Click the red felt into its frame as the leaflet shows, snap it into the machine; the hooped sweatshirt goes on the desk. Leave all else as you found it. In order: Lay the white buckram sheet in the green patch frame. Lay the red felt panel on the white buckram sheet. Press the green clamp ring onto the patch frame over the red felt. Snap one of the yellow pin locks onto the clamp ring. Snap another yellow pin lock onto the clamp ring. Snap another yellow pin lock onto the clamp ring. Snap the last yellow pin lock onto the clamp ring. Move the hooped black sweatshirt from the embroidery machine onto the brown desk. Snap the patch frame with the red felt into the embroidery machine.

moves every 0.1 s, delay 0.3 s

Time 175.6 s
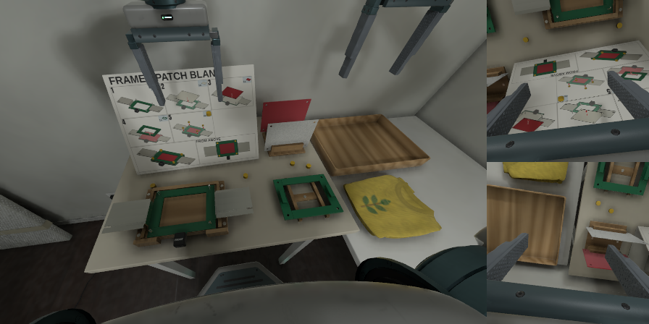C551 R578546359500600500401500487128e632494295 L467555345500600500401500487128e391503312 E492551

R499499499 L499499499
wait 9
R499497498 L499498498
R499494498e499496502 L499495498e500497501
R499490498e499491502 L499491498e500493501
R499485498e499486502 L499486499e500487501
R499481498e498481502 L499481499e500483501
R499476499e498477502 L499476499e501479501
R499471499e497474502 L499471498e501476501
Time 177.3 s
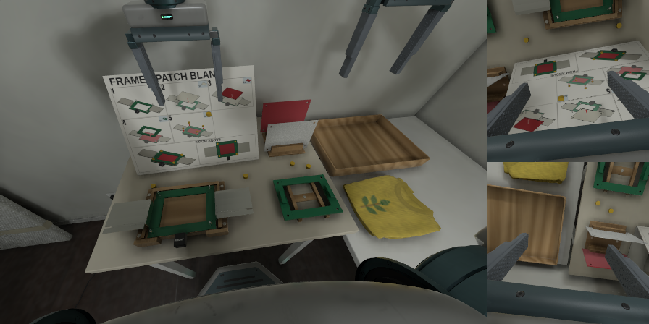C551 R578546359500600500401500487128e632494295 L467555345500600500401500487128e390503312 E492551

R499468499e497473503 L499468498e502474501
R499468499e497473503 L499469498e501473501
R499469498e498472503 L499470499e501473501
R499471499e498472502 L499472499e501473501
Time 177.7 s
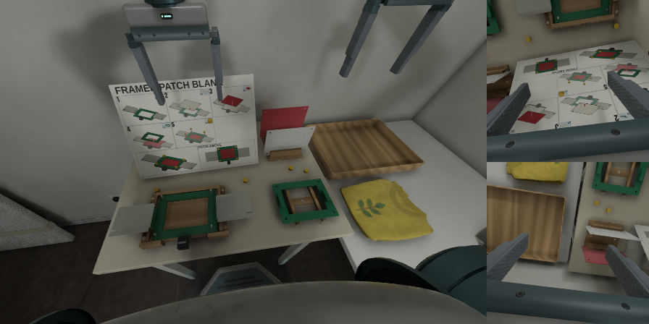C551 R578545359500600500401500487128e632493295 L467554345500600500401500487128e391502312 E492551

R499472499e498473502 L499472499e501474501
R499474499e498474502 L499474499e501476501
R499473498e498475502 L499473499e501476501
R499473498e498475502 L499474499e501477501
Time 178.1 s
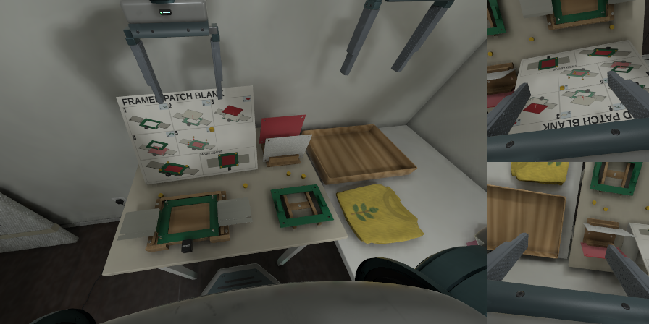C551 R578544359500600500401500487128e632492295 L467554345500600500401500487128e391501311 E492551

R499475498e499476503 L499476498e500477501
R499474499e499475503 L499475498e500476502
R499473499e499473503 L499472498e500475501
R499472499e498472502 L499472499e500474501
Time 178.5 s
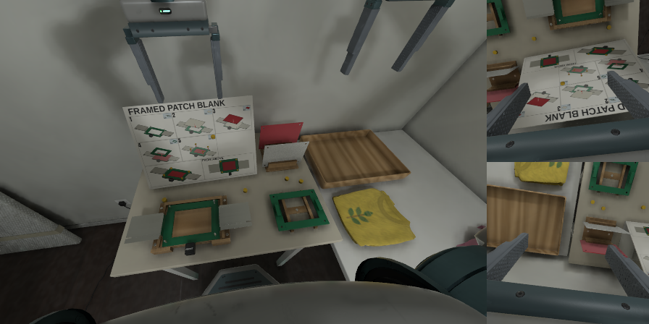C551 R578544359500600500401500487128e632492294 L467553345500600500401500487128e391501311 E492551

R499473498e498473502 L499473499e500475501
R499471498e498473502 L499472498e501475501
R499472498e498474503 L499472498e501475501
R499473498e498474503 L499473498e501476501
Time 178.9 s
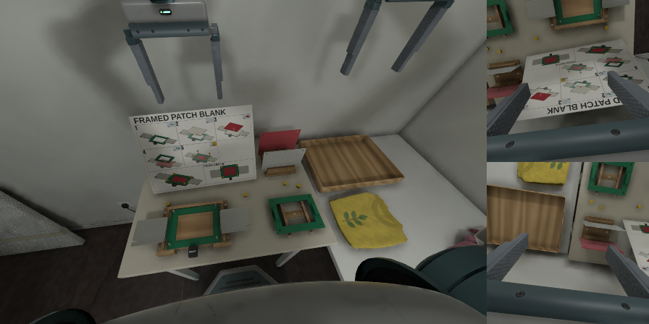C551 R578544359500600500401500487128e632492294 L467554345500600500401500487128e391501311 E492551

R499474498e498475503 L499475499e500477502
R499473499e498474503 L499474499e501476501
R499473499e498474503 L499474499e500476501
R498473499e498474503 L499473498e500475501
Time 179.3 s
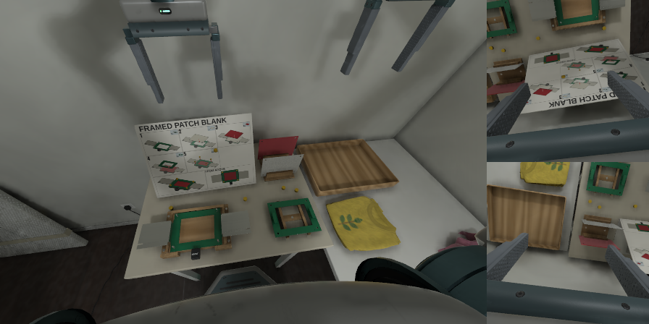C551 R578544359500600500401500487128e632492294 L467553344500600500401500487128e391501311 E492551

R498473498e498474503 L499473498e500475501
R499473498e498474503 L499473498e500475501
R499473498e499474502 L499474498e500476501
R499473498e498474502 L499473499e500476502
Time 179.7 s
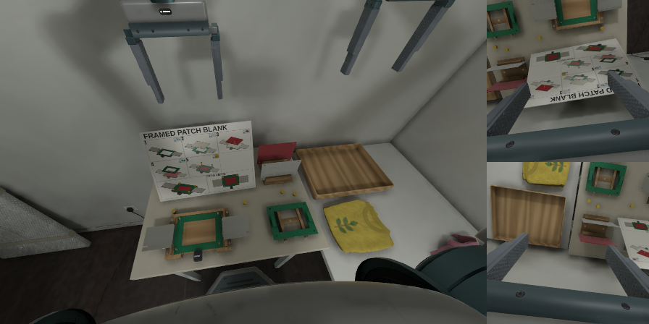C551 R578544359500600500401500487128e632492294 L467553344500600500401500487128e391501311 E492551

R499473498e498474503 L499474499e500476502
R499472498e498473503 L498472499e501475501
R499473498e498473503 L498473498e500475501
R499473498e498473503 L499474498e500475501
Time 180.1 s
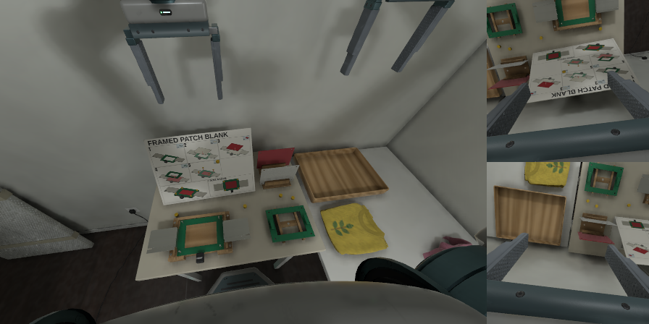C551 R578544359500600500401500487128e632494294 L467554345500600500401500487128e391502311 E492551

R498475498e499474503 L499476498e500476502
R499479499e499476503 L499480498e500478502
R499484499e499482503 L499484498e500484502
R499489498e499488503 L499489498e500490501
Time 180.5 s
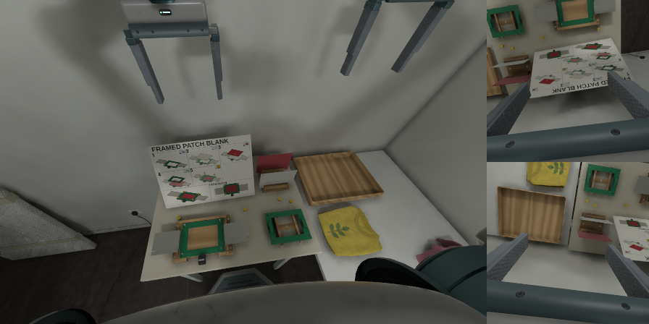C551 R578544359500600500401500487128e632493294 L467554344500600500401500487128e391501311 E492551

hold
hold
hold
hold
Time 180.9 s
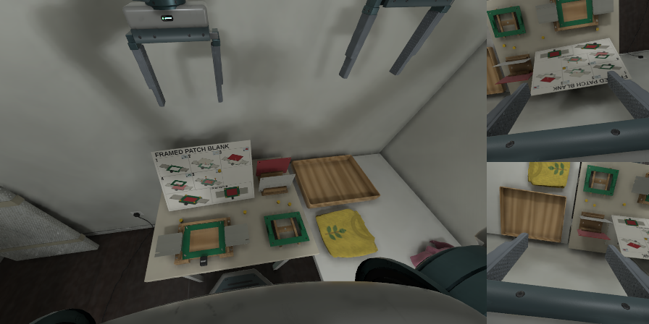C551 R578546359500600500401500487128e632494294 L467555344500600500401500487128e390503312 E492551

B496503500
B486509500
B473517500
B462523500
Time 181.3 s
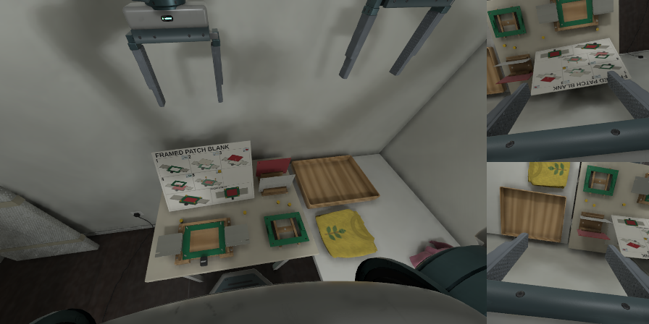C551 R578546359500600500401500487128e632494294 L467555344500600500401500487128e390503311 E492551

B455528501
B451531501
B450532500
B454529500
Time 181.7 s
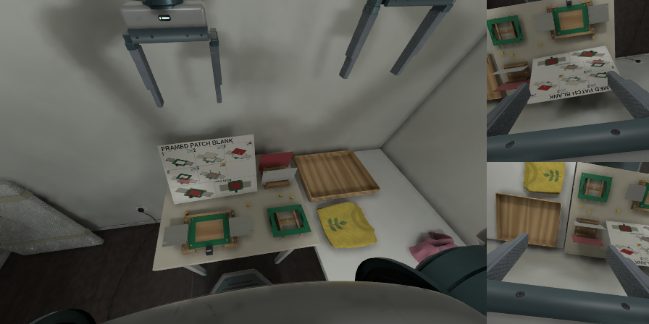C551 R578546357500600500401500487128e632494292 L467555343500600500401500487128e389503309 E492551

L502502506 B462524500
B473517500
B485509500
hold
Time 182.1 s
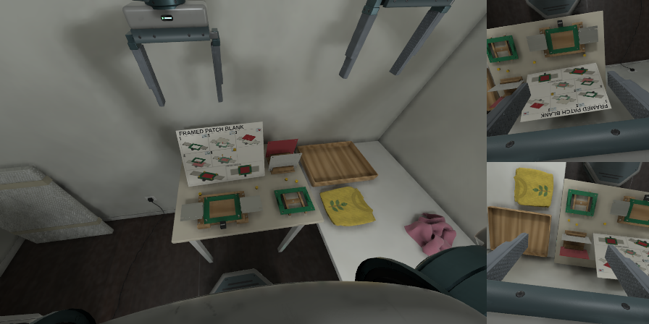C551 R578545360500600500401500487128e634494298 L467555345500600500401500487128e392503315 E492551

hold
hold
hold
hold
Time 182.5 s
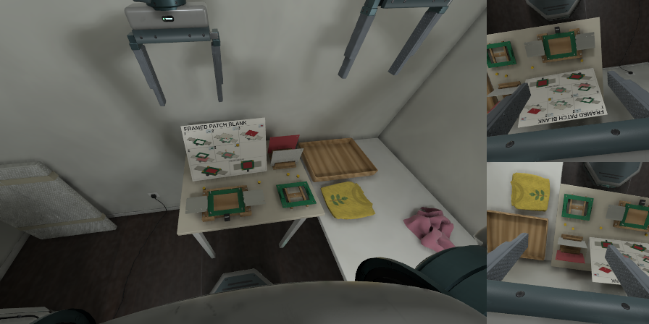C551 R578546360500600500401500487128e632494296 L467556346500600500401500487128e391504313 E492551

hold
hold
hold
hold
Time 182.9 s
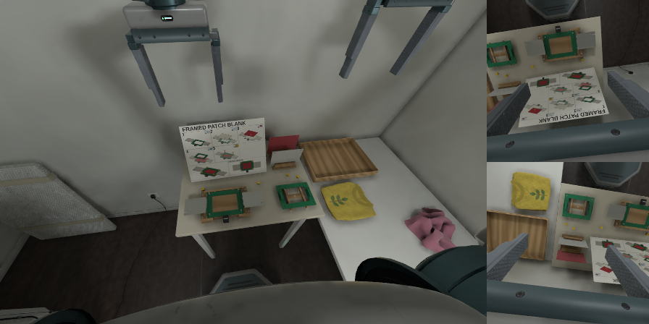C551 R578546358500600500401500487128e632494294 L467555344500600500401500487128e390503311 E492551

hold
hold
hold
hold
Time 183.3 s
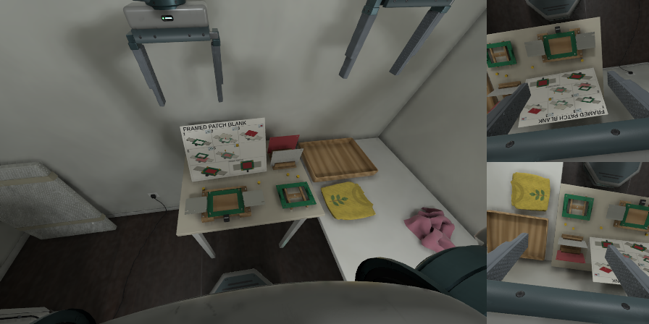C551 R578546359500600500401500487128e632494294 L467556345500600500401500487128e390503311 E492551

L498499497
L500501499500499499500
R499500500 L502504500499498498500
L506508501499497495500
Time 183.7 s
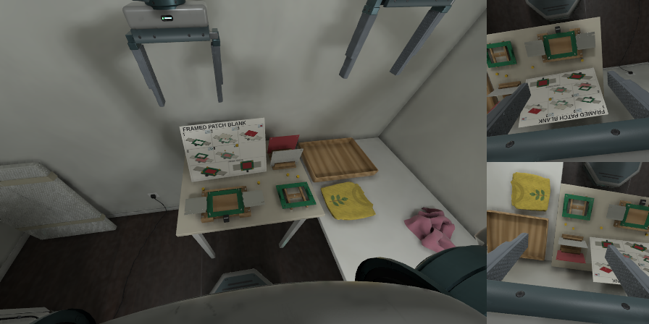C551 R578546358500600500401500487128e632494294 L467555344500600500401500487128e390503312 E492551

L509512501499496493500
L511515500498494491500
L514518500497492488500
L518521501496490486500
